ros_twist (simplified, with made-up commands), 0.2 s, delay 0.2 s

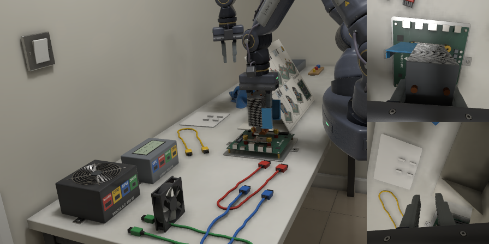R 477 -328 241, 0 0 -100, -99 -14 0, 24. L 365 -46 120, 0 0 -100, 96 -29 0, 44. Base. Camera 320 1186 500, 22 -93 -31, -98 -20 -10

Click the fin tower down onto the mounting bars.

right_twist: {linear: {x: 0.000, y: 0.000, z: 0.000}, angular: {x: 0.00, y: 0.00, z: 0.00}}
right_gripper: {position: 0.024}
left_twist: {linear: {x: 0.000, y: 0.001, z: -0.027}, angular: {x: 0.00, y: 0.00, z: 0.00}}
left_gripper: {position: 0.034}
cmd_vel: {linear: {x: 0.000, y: 0.000}, angular: {z: 0.00}}
